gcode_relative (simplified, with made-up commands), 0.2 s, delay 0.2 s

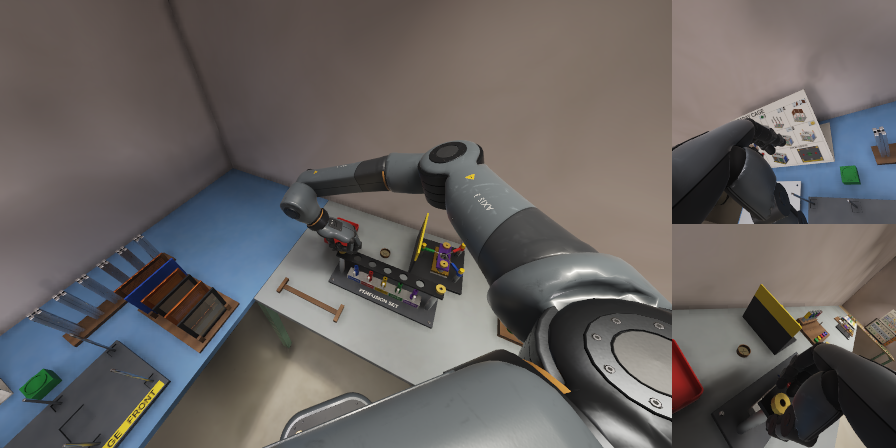R 522 -168 150, -3 -4 -100, -40 -92 5, 34, tips 17 22 124, 26 72 125, 6 72 125, -13 40 66. L 348 603 356, 0 0 -100, -23 -97 0, 96, tips 17 13 122, 29 -106 123, 6 -107 125, -18 -107 121. Base. Head -17 48. Camera 126 -22 721, 64 -20 -74, -30 -95 0

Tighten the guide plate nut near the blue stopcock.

T1 G91 G1 X0.0 Y-0.3 Z-0.9 A0.5 B0.2 C24.7 S33.4
